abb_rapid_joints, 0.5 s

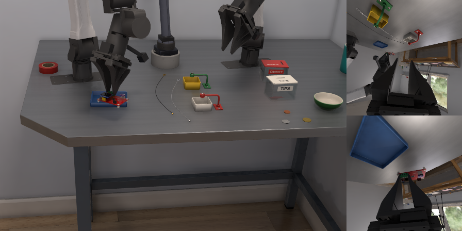R joints 19 -11 128 51 117 63, 308 -260 66, 33 -37 -87, 74 68 -1, 19. L joints 32 -24 127 34 64 -26, 280 97 148, 29 -69 -66, 92 38 1, 32. Camera 1465 -523 611, -83 32 -46, 33 94 5
T_ROB_R: MoveAbsJ [18.8,-11.2,127.8,51.1,116.9,63.2], vmax, fine, tool0;
T_ROB_R: g_MoveTo 18.9;
T_ROB_L: MoveAbsJ [31.6,-24.3,127.4,34.3,64.1,-25.8], vmax, fine, tool0;
T_ROB_L: g_MoveTo 31.9;

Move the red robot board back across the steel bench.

T_ROB_R: MoveAbsJ [1.1,-24.3,137.5,41.7,104.7,26.7], vmax, fine, tool0;
T_ROB_R: g_MoveTo 14.0;
